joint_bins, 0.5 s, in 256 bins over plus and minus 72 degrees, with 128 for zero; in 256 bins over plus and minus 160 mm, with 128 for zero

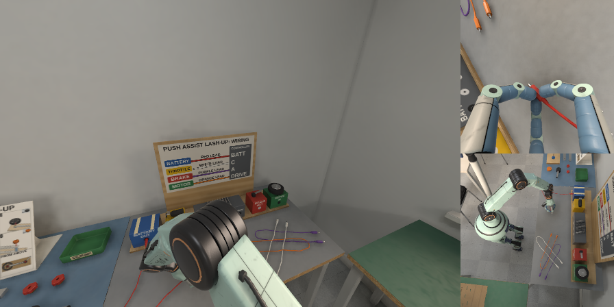R joints -32 43 92 -46 53 -43, 489 176 37, 20 -48 -85, -27 81 -52, 9, tips 0 -11 130, 12 5 132, -12 5 132. Torso joints 254. Base. Head -19 23. Camera 61 179 739, 87 -30 -39, -33 -94 0

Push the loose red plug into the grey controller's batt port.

129 119 146 76 120 129 0 128 128 128 127 129 128 128 128 128 128 128 128 128 128 128
